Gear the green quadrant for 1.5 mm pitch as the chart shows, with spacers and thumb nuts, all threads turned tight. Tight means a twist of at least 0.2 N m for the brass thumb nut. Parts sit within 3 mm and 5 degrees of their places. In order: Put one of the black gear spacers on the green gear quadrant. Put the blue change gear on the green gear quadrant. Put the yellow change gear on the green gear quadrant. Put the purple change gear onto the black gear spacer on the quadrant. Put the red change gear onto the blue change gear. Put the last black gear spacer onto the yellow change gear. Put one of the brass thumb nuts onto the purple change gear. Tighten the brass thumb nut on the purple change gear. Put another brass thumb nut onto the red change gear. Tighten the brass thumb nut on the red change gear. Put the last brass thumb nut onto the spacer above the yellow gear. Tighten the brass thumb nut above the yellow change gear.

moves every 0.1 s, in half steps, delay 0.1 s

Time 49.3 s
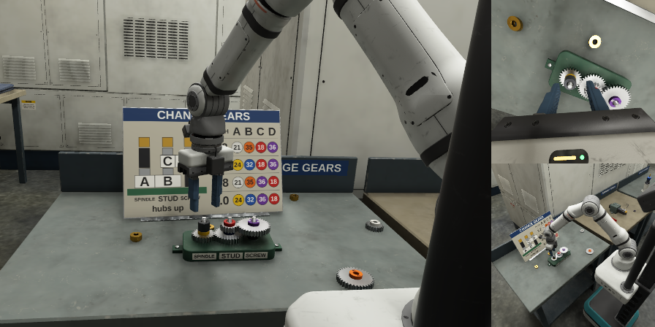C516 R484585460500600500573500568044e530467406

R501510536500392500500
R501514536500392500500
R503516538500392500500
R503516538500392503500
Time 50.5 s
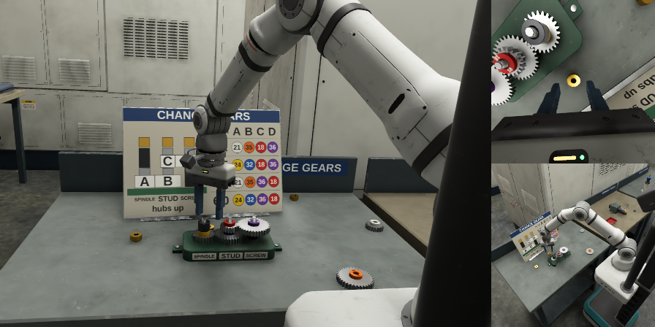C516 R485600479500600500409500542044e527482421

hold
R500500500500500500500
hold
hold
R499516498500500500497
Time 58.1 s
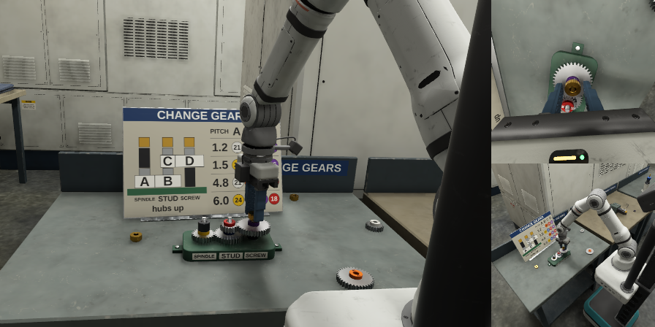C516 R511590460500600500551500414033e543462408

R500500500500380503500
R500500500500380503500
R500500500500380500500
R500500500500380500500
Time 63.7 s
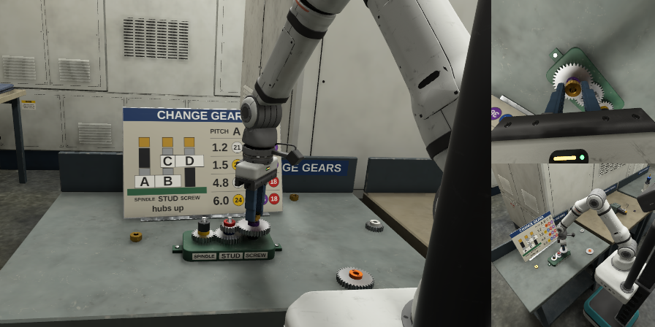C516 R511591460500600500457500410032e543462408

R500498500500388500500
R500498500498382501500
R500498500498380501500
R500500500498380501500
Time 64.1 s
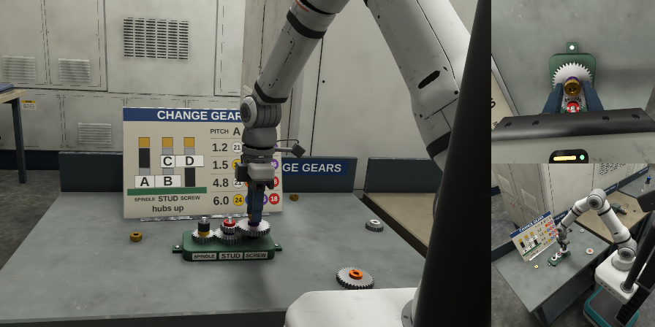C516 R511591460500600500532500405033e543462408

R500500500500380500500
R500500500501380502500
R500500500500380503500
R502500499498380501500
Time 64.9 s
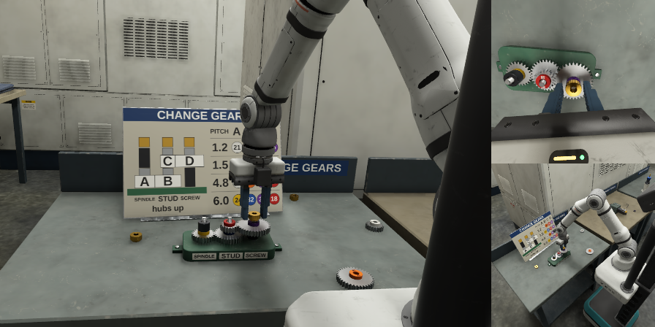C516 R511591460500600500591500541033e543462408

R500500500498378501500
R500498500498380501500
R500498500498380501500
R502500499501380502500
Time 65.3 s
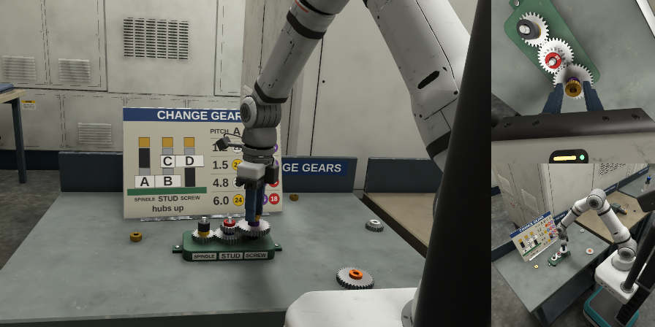C516 R511591460500600500531500595033e542462408

R500500500501380502500
R500500500500380500500
R500500500500380500500
R499500498498380501500
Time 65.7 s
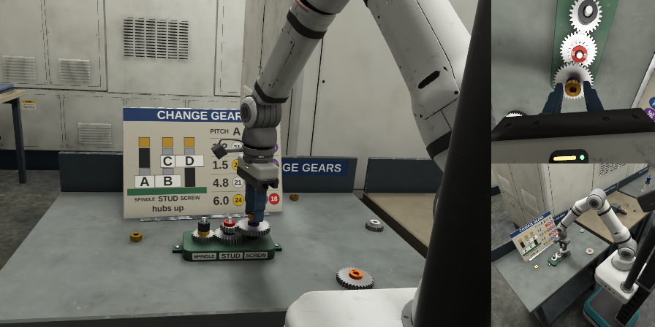C516 R511591460500600500450500587033e543462408

R502498499498380501500
R500498500501380502500
R500500500501382502500
R500500500500390500500
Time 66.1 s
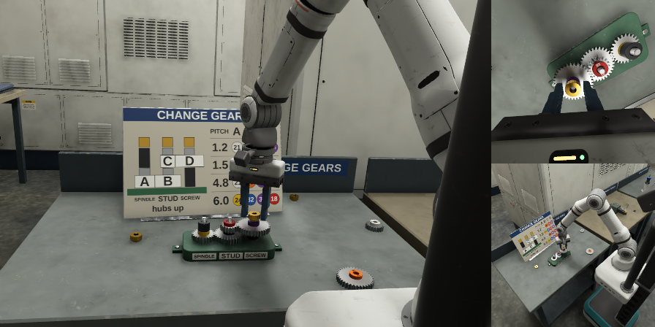C516 R511591460500600500402500522033e543462408

R500500500500408500500
R500500500498444501500
R500500500498478501500
R500500500500496500500
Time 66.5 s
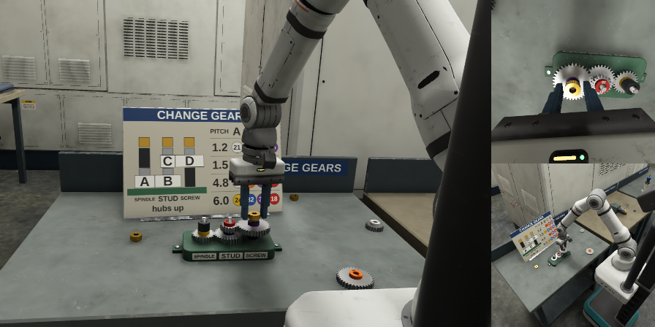C516 R511591460500600500405500469033e542462408

hold
hold
R500498500500534500484
R500500500500572500500
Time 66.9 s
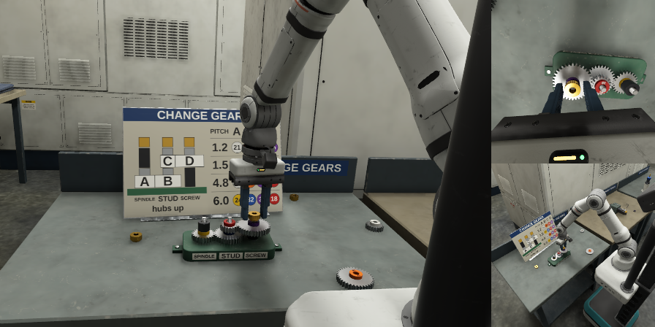C516 R511591460500600500405500469033e542462408

R500500500500600500500
R502500499502612499500
R500500500502618499500
R500500500500620500500
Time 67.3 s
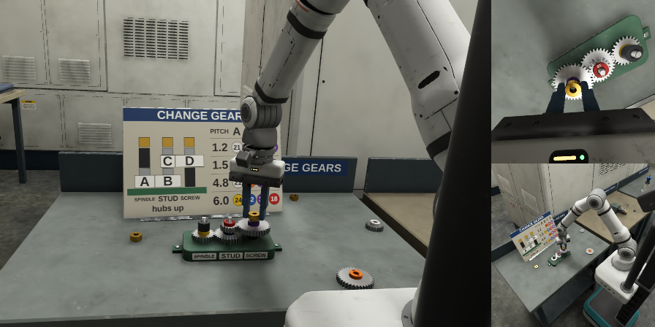C516 R511591460500600500407500538026e543462408

R500500500500620500500
R500500500499620498500
R500500500499622498500
R500500500499622498500
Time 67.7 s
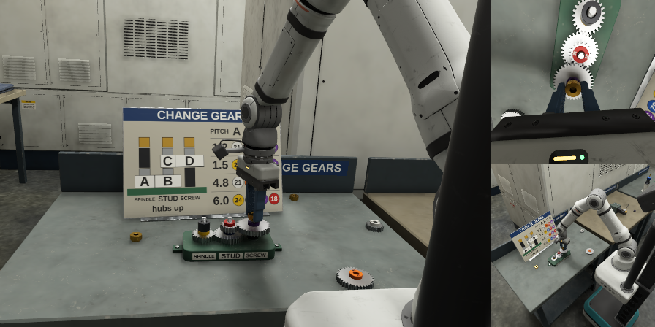C516 R511591460500600500466500594025e543462408

R500500500499620498500
R500500500499620498500
R500500500499620498500
R500500500499620498500
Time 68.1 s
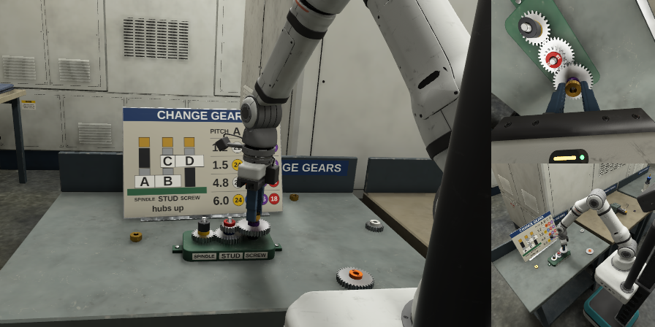C516 R511591460500600500547500588025e543462408

R499500498500620497500
R499500498502620499500
R499500498502620499500
R499500498500620500500
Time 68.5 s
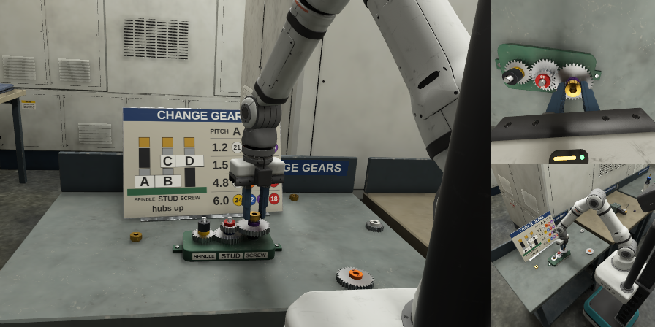C516 R511591460500600500597500525026e542462408

R499500498500620500500
R499500498500622500500
R499500498500622500500
R499500498499620498500
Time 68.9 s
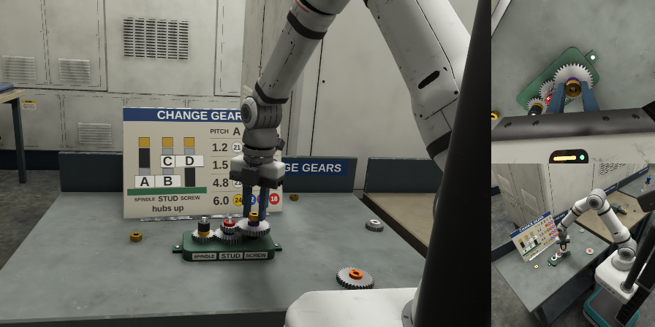C516 R511591460500600500583500444025e543462408

R499500498499620498500
R499500498499620498500
R499500498499620498500
R499500498500618497500
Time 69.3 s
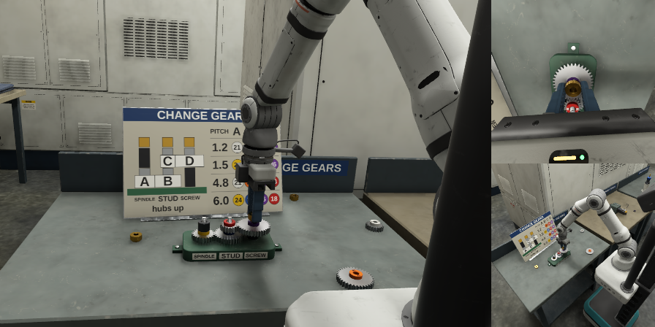C516 R511591460500600500515500401025e543462408

R499500498502608499500
R499500498500586500510
R499500498500524500508
R499500498500456500500
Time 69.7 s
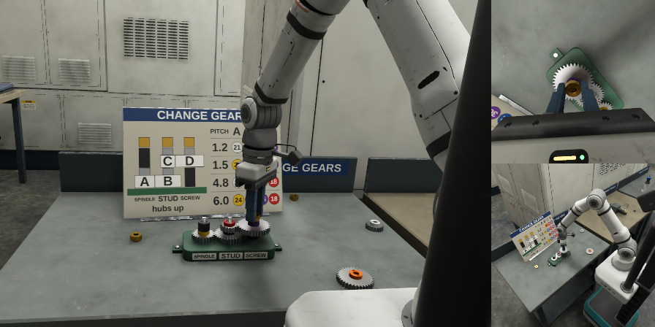C516 R511591460500600500450500413026e542462408

R500498500500406500500
R500498500498388501500
R500498500498382501500
R500500500498380501500
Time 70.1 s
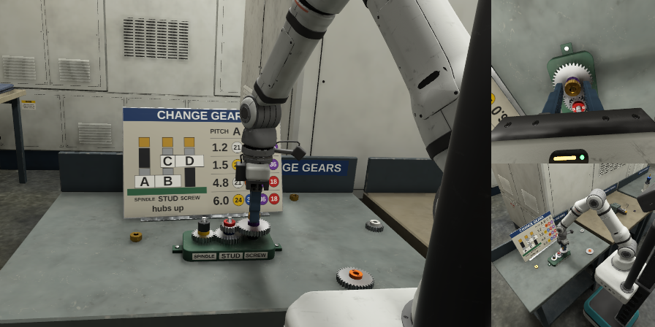C516 R511591460500600500511500401034e542462408

R500500500500380503500
R500500500500380503500
R500500500500380500500
R500500500500378500500
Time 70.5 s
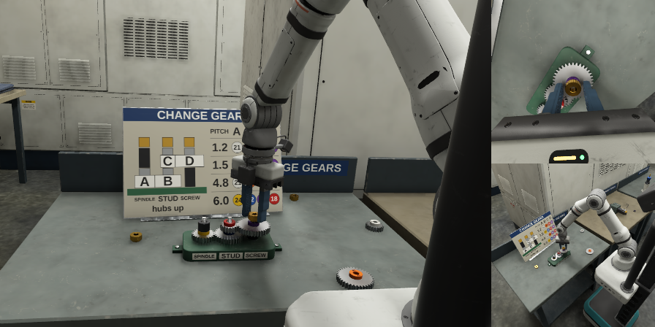C516 R511591460500600500581500442034e543462408

R500500500500380500500
R502500499498380501500
R500500500498380501500
R500500500498380501500
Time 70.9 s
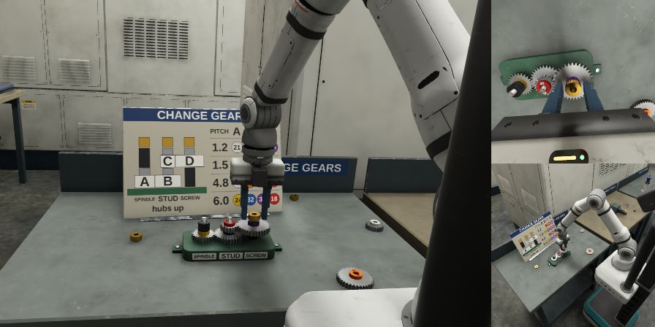C516 R511591460500600500598500521034e542462408

R500500500501380502500
R502498499501380502500
R500498500500380500500
R500500500500380500500
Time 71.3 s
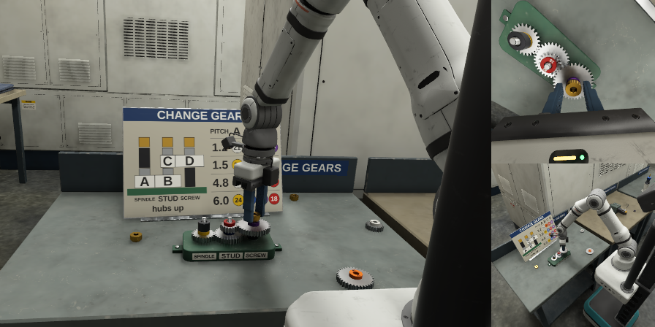C516 R511591460500600500550500587034e543462408

R500500500498380501500
R500500500498380501500
R500498500500380500500
R500500500501380502500
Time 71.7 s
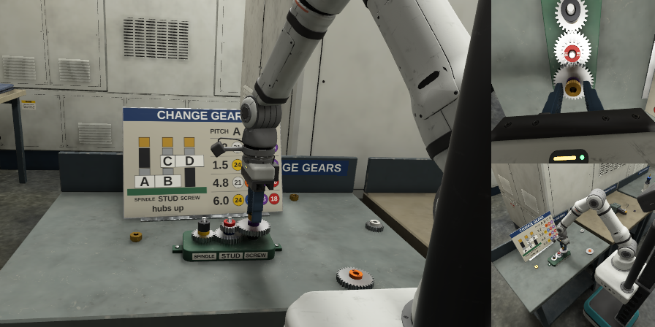C516 R511591460500600500470500595034e542462408

R500500500501380502500
R500500500498380501500
R500500500500380500500
R500500500500382500500
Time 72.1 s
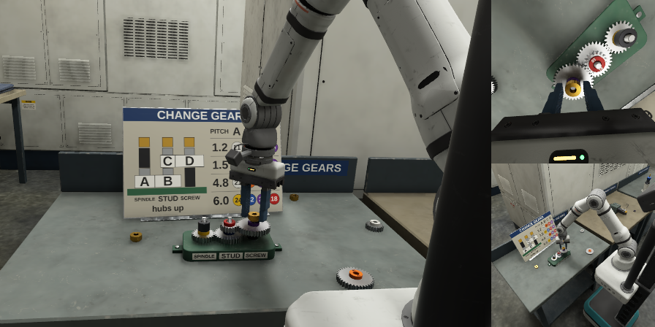C516 R511591460500600500409500541034e542462408

R502500499500390500500
R500498500498408501500
R500500500498444501500
R500500500500476500500
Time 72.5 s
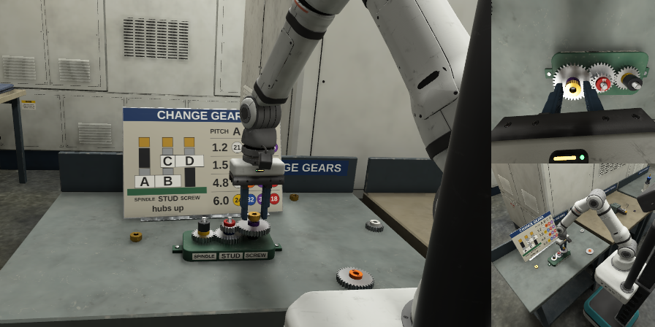C516 R511591460500600500404500473034e542462408

hold
hold
hold
R500498500500536500483
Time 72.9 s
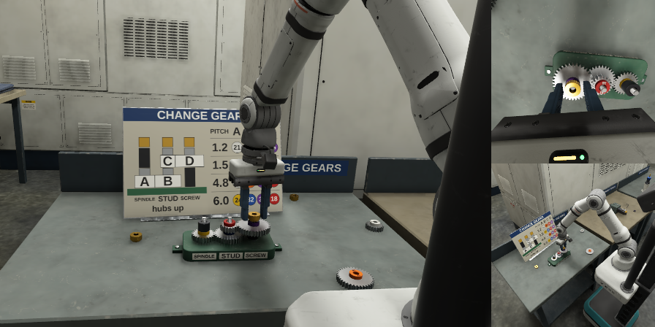C516 R511591460501600500405501468034e542462408

R500498500500572500500
R500500500500600500500
R499500498500612500500
R499500498502620499500
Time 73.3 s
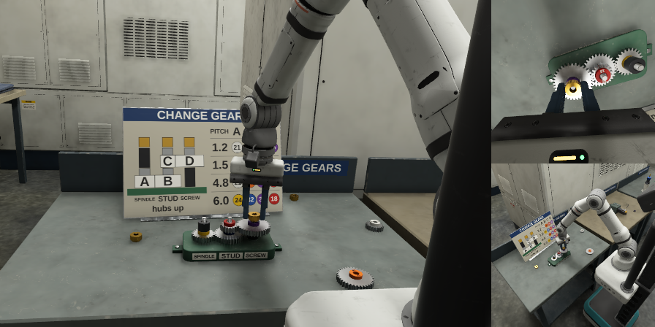C516 R511591460500600500402500518026e542462408

R499500498502620499500
R499500498502620499500
R499500498500620500500
R499500498500620500500
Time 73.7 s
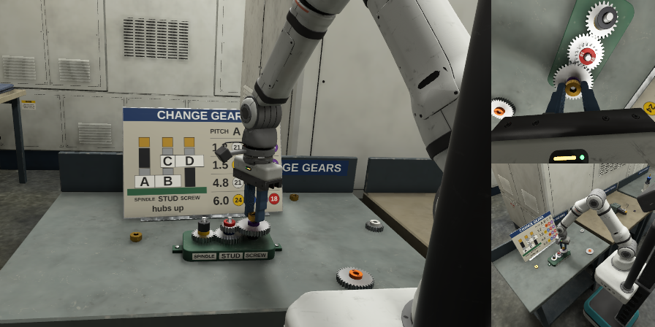C516 R511591460500600500447500585026e542462408

R499500498500620500500
R499500498500620500500
R499500498500622500500
R499500498500622500500
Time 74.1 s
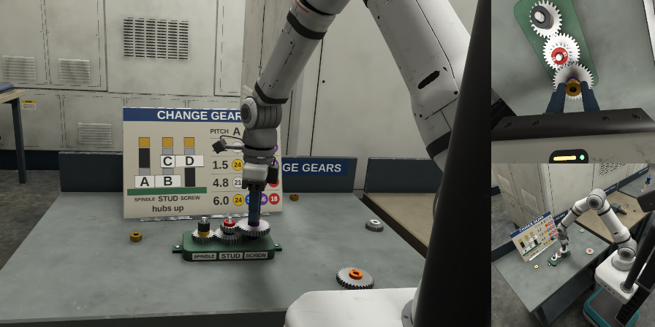C516 R511591460500600500527500596026e543462408

R499500498500620500500
R499500498499620498500
R500500500499620498500
R500500500500620497500
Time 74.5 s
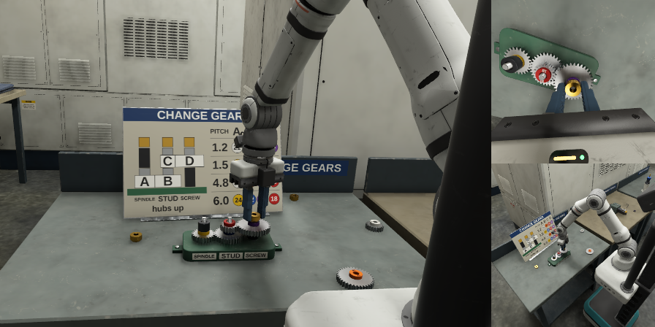C516 R511591460500600500590500544026e543462408

R500500500502620499500
R500500500502620499500
R500500500502620499500
R500500500500620500500
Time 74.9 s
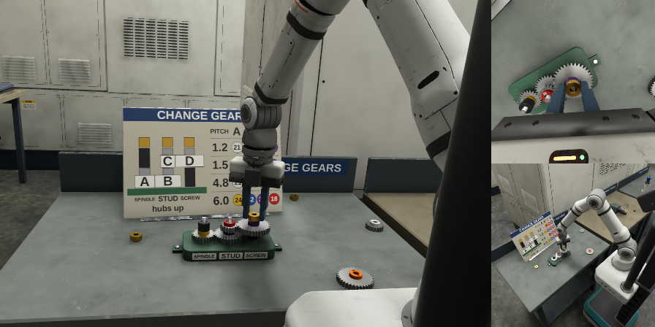C516 R511591460500600500593500463026e542462408

R500500500500620500500
R500500500499620498500
R500500500500620497500
R500500500500622497500
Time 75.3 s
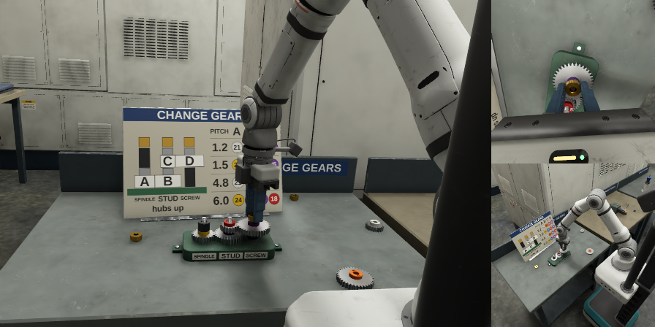C516 R511591460500600500535500407026e542462408

R500500500502620499500
R500500500500608500500
R500500500500588500510
R500500500500530500508
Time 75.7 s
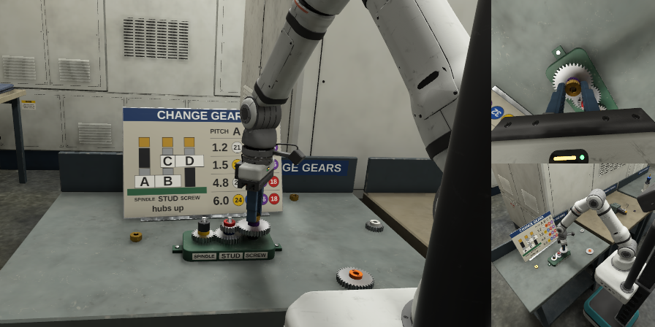C516 R511591460500600500459500409026e542462408

R499500498500466500500
R499500498500416500500
R502500499500392500500
R502500499498382501500
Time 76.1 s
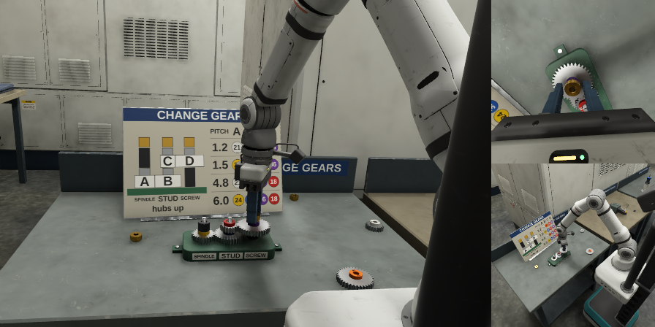C516 R511592460500600500485500401034e542462408

R500500500498380501500
R500498500500380503500
R500498500500380503500
R500500500500380500500
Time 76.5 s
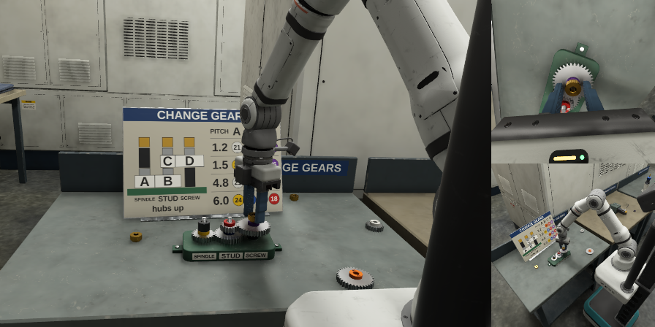C516 R511591460500600500563500422034e542462408

R500500500500380500500
R500500500500380500500
R500498500498380501500
R500500500498378501500
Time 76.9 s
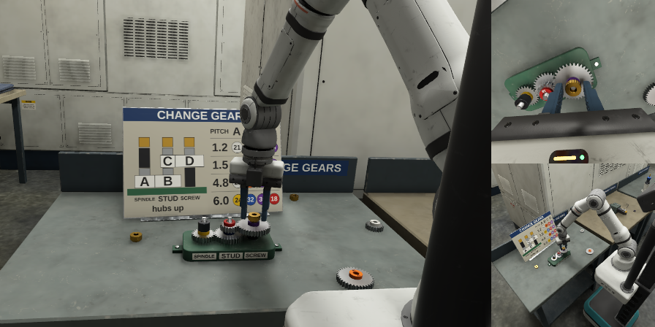C516 R511591460500600500600500494034e542462408

R500500500498380501500
R502500499501380502500
R502500499501380502500
R500500500500380500500
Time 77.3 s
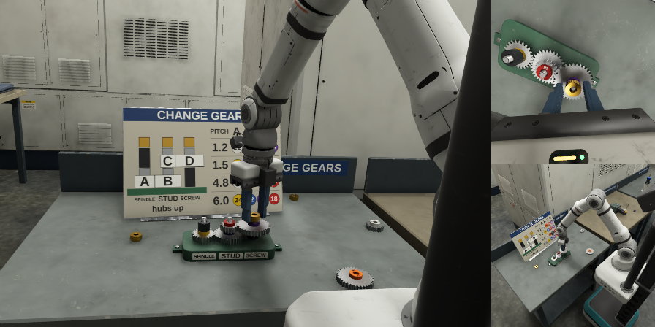C516 R511592460500600500571500570034e542462408

R498500501500380500500
R498500501498380501500
R502498499498382501500
R502498499500398500500
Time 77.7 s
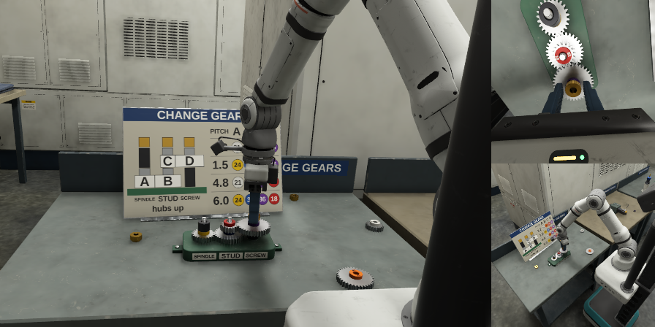C516 R511592460500600500496500600034e542462409

R500500500500424500483
R499500498500482500500
R500500500500538500500
R500500500500584500500
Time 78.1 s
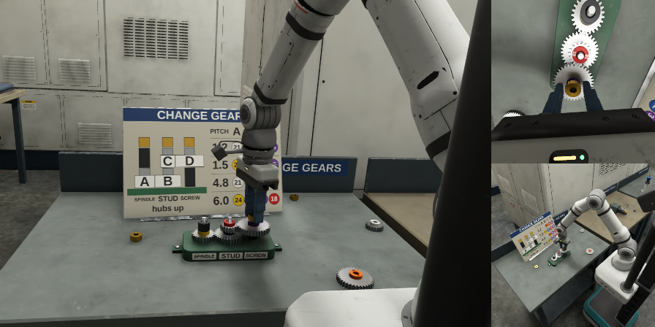C516 R511592460500600500461500592028e542462409

R500500500502608499500
R502500499502618499500
R502500499502620499500
R502500499500620500500
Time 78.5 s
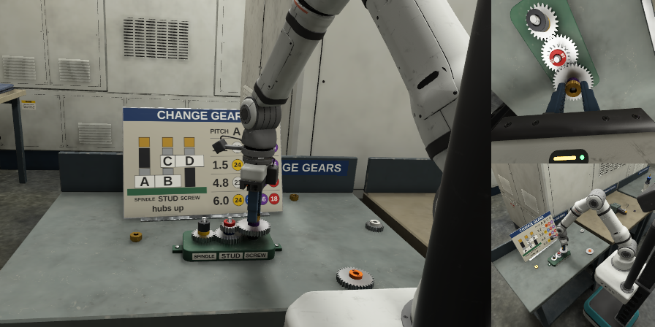C516 R511592460500600500533500594026e542462408

R502500499500620500500
R500500497499622498500
R500500497499622498500
R500500497499620498500
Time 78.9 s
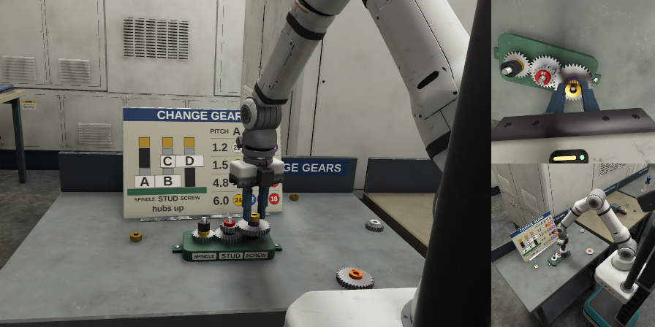C516 R511592460500600500592500538026e542462408

R500500497500620500500
R499500498500620500500
R499500498499620498500
R499500498499620498500
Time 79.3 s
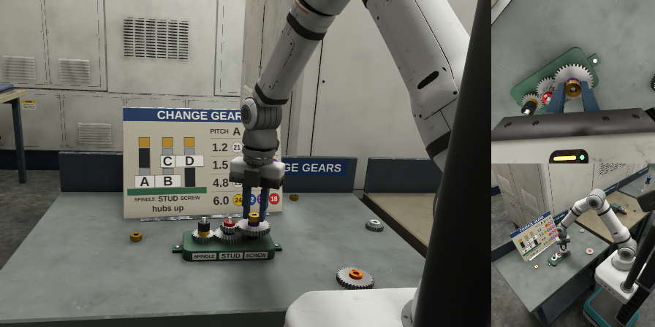C516 R511592460500600500591500458026e542462409

R499500498500620497500
R499500498502620499500
R499500498502620499500
R499500498500620500500
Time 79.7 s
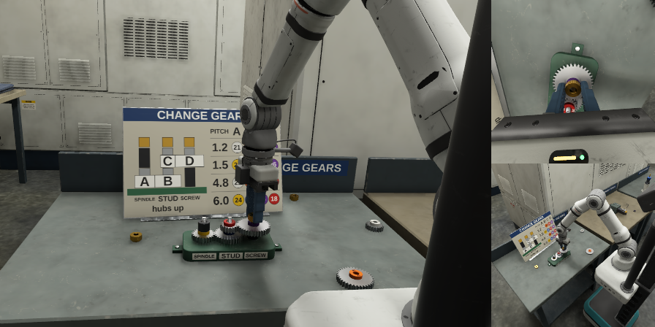C516 R511592460500600500520500402026e542462409

R499498498500618500500
R499498498500602500500
R499498498500582500500
R500498500500550500500
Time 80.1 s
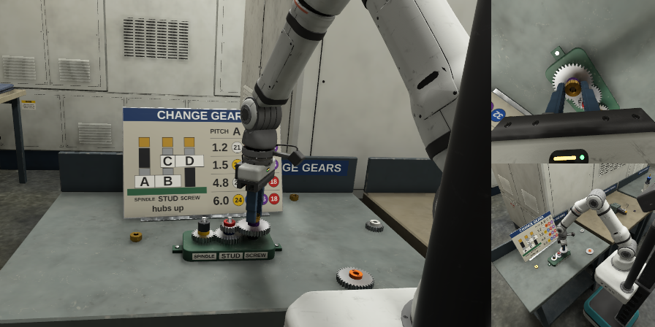C516 R511592460500600500457500410027e542462409

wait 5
R499498498
hold
hold
R499498498500474500510
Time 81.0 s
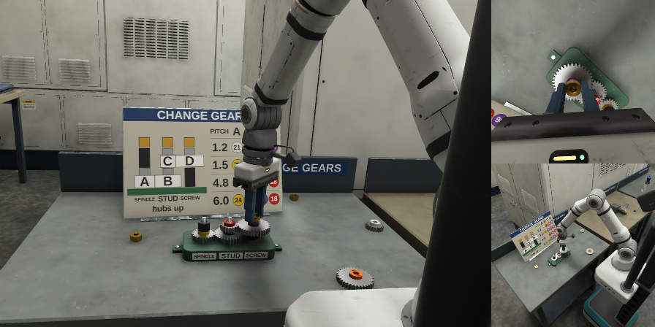C516 R511592460500600500444500417026e542462409

R499498498500446500508
R499498498500414500500
R499498498500392500500
R500500500498382501500
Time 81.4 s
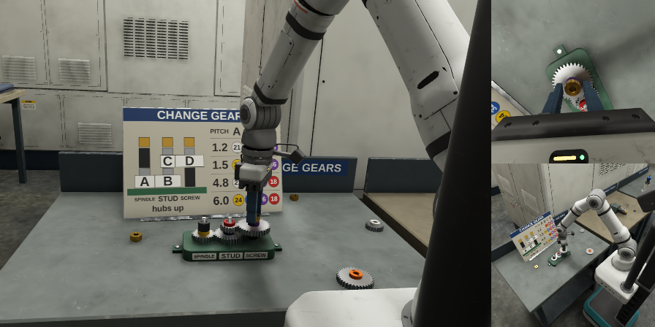C516 R511591460500600500483500402034e542462408

R500500500498380501500
R503500500498380501500
R502500499500382500500
R500500500500400500500
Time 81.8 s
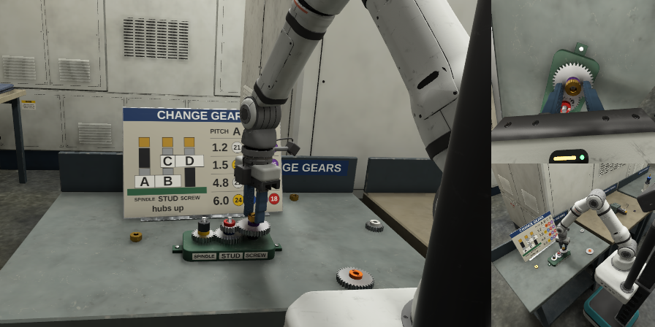C516 R511592460500600500561500421034e542462408

R500500500498428501466
R500500500498482501500
R500500500500536500500
R500498500502582499500
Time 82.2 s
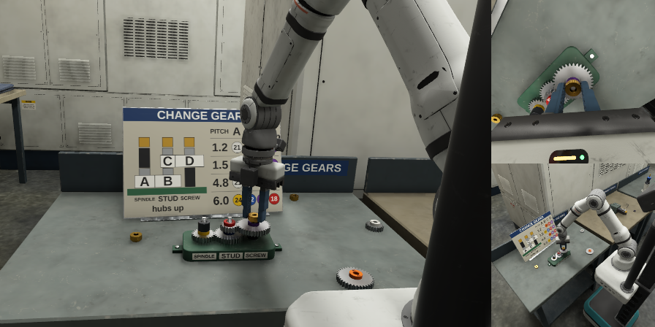C516 R511592460500600500584500446027e542462409

R500498500502604499500
R500498500500598500500
R500500500500576500500
R500500500500544500500
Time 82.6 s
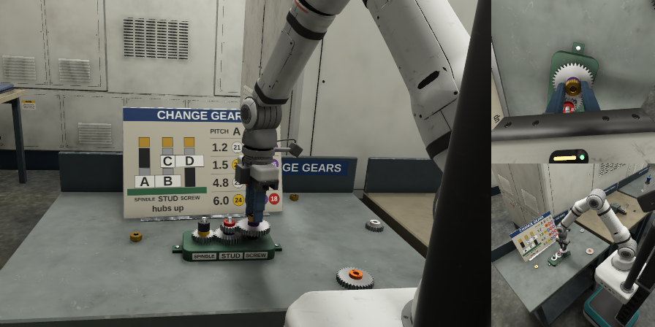C516 R511591460500600500536500407026e542462408

hold
hold
hold
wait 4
R500502500499524498500
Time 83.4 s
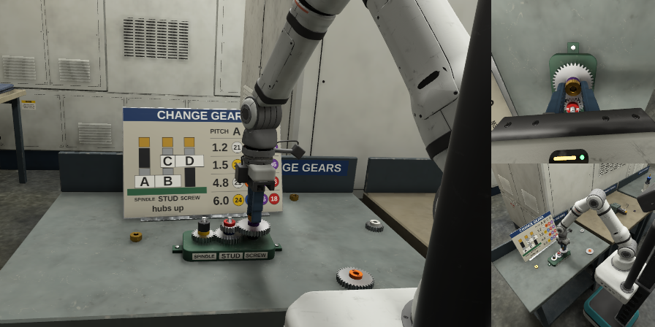C516 R511591460500600500524500403025e542462408

R500502500499548498500
R500502500500562500500
R500500500500558500500
R502500499500538500500
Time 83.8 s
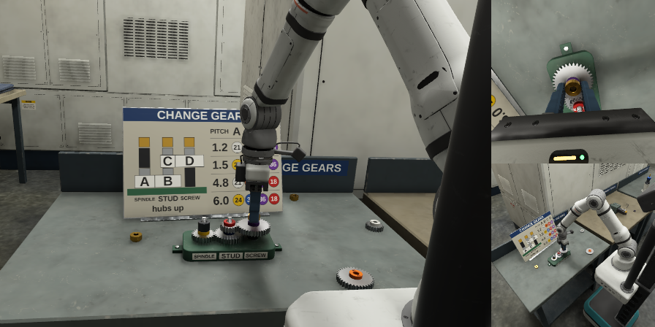C516 R511592460500600500494500400027e542462409

hold
hold
hold
R500500500500500500518
hold
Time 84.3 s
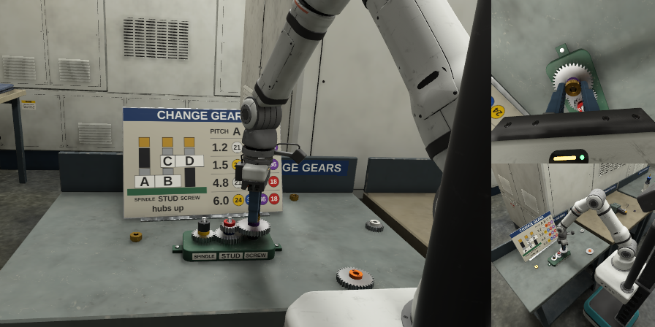C516 R511592460500600500483500402025e542462409

hold
hold
hold
hold
